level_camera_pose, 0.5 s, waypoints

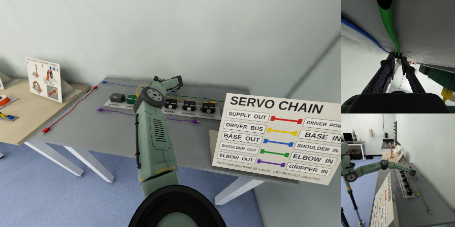R -165 477 748, -84 43 34, -22 30 -93, 16. Base. Camera 501, 0 70 72, 100 0 0
R459619437416543534478530407016 B500500500

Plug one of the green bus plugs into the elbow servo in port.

R460589432428561534517562424007
